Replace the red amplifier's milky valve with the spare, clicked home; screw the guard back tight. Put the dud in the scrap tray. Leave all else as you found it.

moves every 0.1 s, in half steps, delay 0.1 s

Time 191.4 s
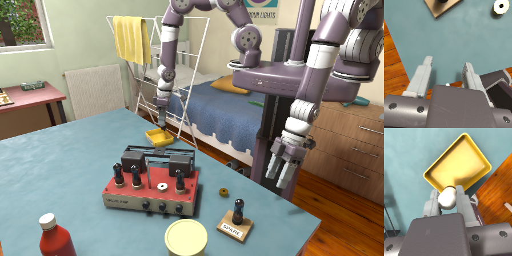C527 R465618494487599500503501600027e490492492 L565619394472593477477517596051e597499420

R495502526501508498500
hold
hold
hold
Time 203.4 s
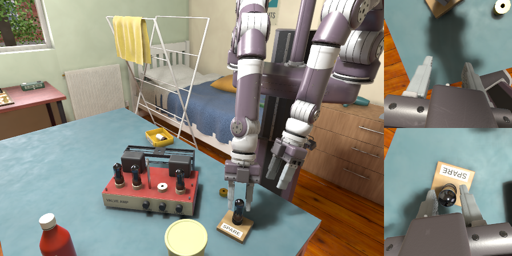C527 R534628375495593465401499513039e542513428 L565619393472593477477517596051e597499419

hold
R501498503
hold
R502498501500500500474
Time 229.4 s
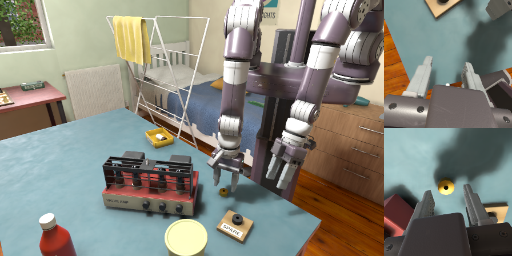C527 R528634405500600499589500454050e533508422 L565619393472593477477517596051e597499419

R499548508
R501538503
R502520501
hold
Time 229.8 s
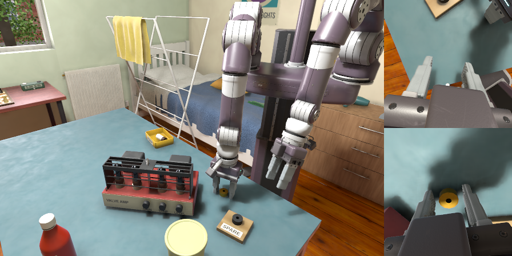C527 R528643407500600501588500453047e532517421 L565619393472593477477517596051e597499419

R501498503
hold
R501498503500500500467
hold
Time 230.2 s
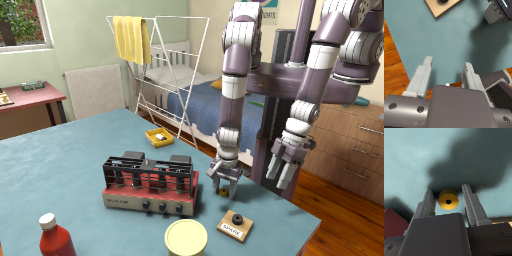C527 R528644407500600500588500453047e532517420 L565619393472593477477517596051e597499419

hold
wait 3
R499468502
R495436502 L497496503499500502460
R478414499500506500500 L474488511498502506460
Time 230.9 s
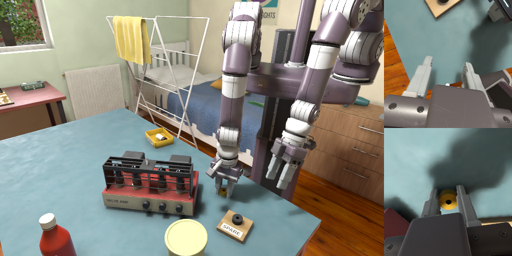C527 R528642407500600500588500453030e532515421 L565619393472593477477517596051e597499419

R461410501500514500500 L448480519498502510460
R443408502500518500500 L424470526496502514489
R435408500500518500500 L409466531497504516500
R429408498502520501500 L403464533498504519500
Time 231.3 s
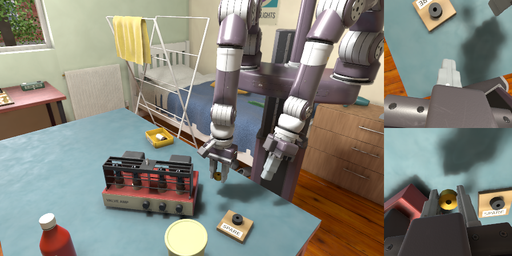C527 R521624406500600500584500446030e528499426 L556616396466591475476517596000e594498423

R426410499502520501500 L403462533499502522500
R425414498502520501500 L403460533499500522500
R421420497500520500500 L402460532502498520500
R414430494500522500500e461466525 L403462533504498521500
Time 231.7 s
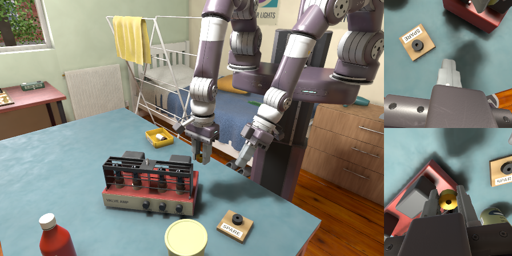C527 R506606406500600500576500435030e521486434 L535609402454585475475515596000e589497429

R406438490499520502500 L403460533504498521500
R403448483501518503500 L403460533504498521500
R406454475501516503500 L406464532506498522500
R412456467499514502500 L413462530507498520500
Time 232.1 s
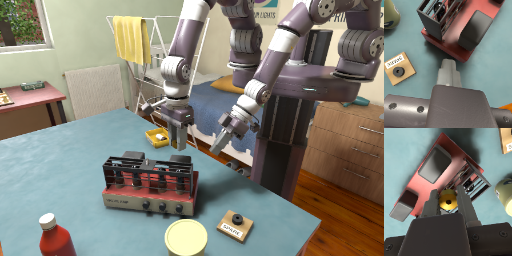C527 R486593403500600500566500425030e513481439 L515601408443579475472509595000e583497434

R424462463499510502500 L424466526507498518500
R444472469499506502500 L441472521504498515500
R464480478 L461480516504498510500
R483488488 L481488509
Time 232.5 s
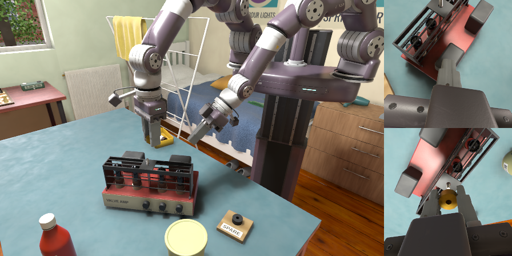C527 R470586396500600500560500420030e506486439 L498595413434572477469502595000e579499437

R497494497500500500500 L496494505501500503500
L504498502
hold
hold
